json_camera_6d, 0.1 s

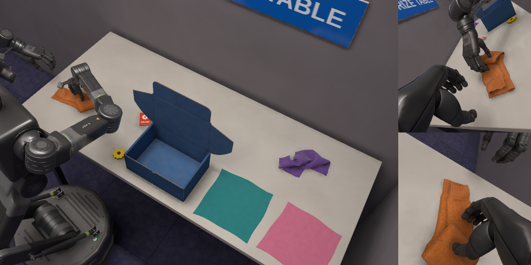R -587 -180 1913, 6 68 73, -67 -51 53, 52, tips 15 13 124, 21 80 125, 4 80 125, -12 81 121, -28 83 110. L -746 -313 1916, 30 61 73, -94 5 34, 50, tips 15 -14 125, 21 -79 125, 4 -80 125, -12 -80 122, -27 -82 109. Base. Camera 2297, 4 -59 -81
{"right": {"position": [-0.587, -0.180, 1.913], "rotation": [-0.735, 0.527, -0.426, -0.675, -0.514, 0.529], "gripper": 0.052, "thumb": [0.015, 0.013, 0.124], "index": [0.021, 0.080, 0.125], "middle": [0.004, 0.080, 0.125], "ring": [-0.012, 0.081, 0.121], "little": [-0.028, 0.083, 0.110]}, "left": {"position": [-0.746, -0.313, 1.916], "rotation": [-0.168, 0.791, -0.589, -0.939, 0.054, 0.340], "gripper": 0.050, "thumb": [0.015, -0.014, 0.125], "index": [0.021, -0.079, 0.125], "middle": [0.004, -0.080, 0.125], "ring": [-0.012, -0.080, 0.122], "little": [-0.027, -0.082, 0.109]}, "base": [0.000, 0.000, 0.000]}

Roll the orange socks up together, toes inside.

{"right": {"position": [-0.586, -0.187, 1.903], "rotation": [-0.735, 0.528, -0.425, -0.677, -0.554, 0.485], "gripper": 0.059, "thumb": [0.015, 0.011, 0.124], "index": [0.021, 0.084, 0.125], "middle": [0.004, 0.083, 0.125], "ring": [-0.012, 0.084, 0.121], "little": [-0.028, 0.085, 0.110]}, "left": {"position": [-0.746, -0.313, 1.915], "rotation": [-0.168, 0.791, -0.588, -0.939, 0.054, 0.341], "gripper": 0.050, "thumb": [0.015, -0.014, 0.125], "index": [0.021, -0.080, 0.125], "middle": [0.004, -0.080, 0.125], "ring": [-0.012, -0.080, 0.122], "little": [-0.027, -0.082, 0.109]}, "base": [0.000, 0.000, 0.000]}
